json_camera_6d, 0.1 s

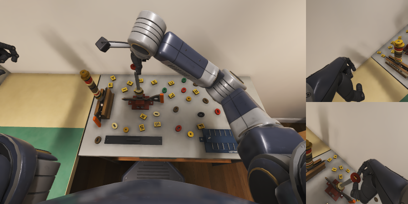R -61 -133 511, -7 51 86, -17 -85 50, 12, tips 17 28 107, 18 64 108, 6 46 62, -10 43 56, -22 42 51. L -492 -117 453, 9 51 86, -19 85 -49, 26, tips 16 -19 107, 16 -75 108, 6 -44 74, -10 -40 66, -21 -39 59. Base. Head 1 60. Camera 1413, 0 -50 -87
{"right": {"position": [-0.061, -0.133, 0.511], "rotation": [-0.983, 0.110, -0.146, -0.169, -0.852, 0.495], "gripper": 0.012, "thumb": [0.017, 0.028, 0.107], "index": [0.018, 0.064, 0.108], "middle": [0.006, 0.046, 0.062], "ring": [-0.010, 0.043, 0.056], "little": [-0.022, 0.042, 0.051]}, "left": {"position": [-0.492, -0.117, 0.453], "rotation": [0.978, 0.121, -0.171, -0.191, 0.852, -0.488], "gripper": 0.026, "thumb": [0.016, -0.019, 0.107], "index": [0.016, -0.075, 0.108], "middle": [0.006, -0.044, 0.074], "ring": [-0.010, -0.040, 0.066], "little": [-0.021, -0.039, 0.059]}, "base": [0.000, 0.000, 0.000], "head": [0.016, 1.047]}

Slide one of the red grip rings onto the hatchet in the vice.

{"right": {"position": [-0.062, -0.130, 0.515], "rotation": [-0.982, 0.119, -0.149, -0.178, -0.855, 0.488], "gripper": 0.000, "thumb": [0.017, 0.031, 0.105], "index": [0.019, 0.059, 0.105], "middle": [0.006, 0.046, 0.062], "ring": [-0.011, 0.043, 0.055], "little": [-0.022, 0.042, 0.051]}, "left": {"position": [-0.491, -0.117, 0.453], "rotation": [0.978, 0.121, -0.173, -0.191, 0.852, -0.488], "gripper": 0.025, "thumb": [0.016, -0.019, 0.108], "index": [0.017, -0.075, 0.108], "middle": [0.006, -0.044, 0.074], "ring": [-0.010, -0.040, 0.066], "little": [-0.021, -0.039, 0.059]}, "base": [0.000, 0.000, 0.000], "head": [0.016, 1.047]}
